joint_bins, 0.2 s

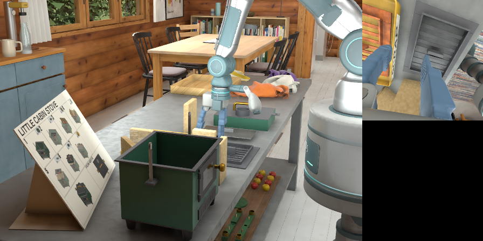R joints 31 44 119 0 16 -102, 430 -240 78, 2 -1 -100, -94 33 -2, 66. Torso joints 241. Base. Camera 479 1291 590, 5 -96 -29, -100 -5 0

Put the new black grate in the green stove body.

135 122 150 127 113 122 186 128 128 128 128
